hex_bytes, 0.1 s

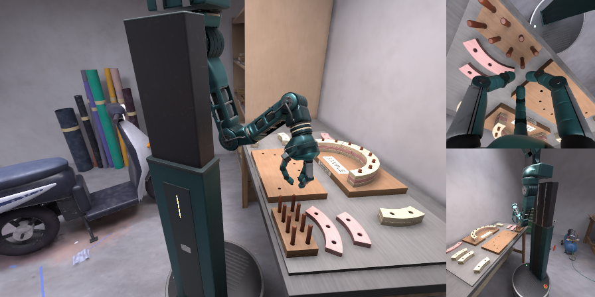R 222 403 583, 0 100 0, -25 0 97, 23, tips 0 -20 153, 17 10 153, -17 10 153. Base. Camera 573, -2 43 90, 100 5 0

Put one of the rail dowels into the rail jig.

805804840800800800D8A800800800800800800800800800800800800
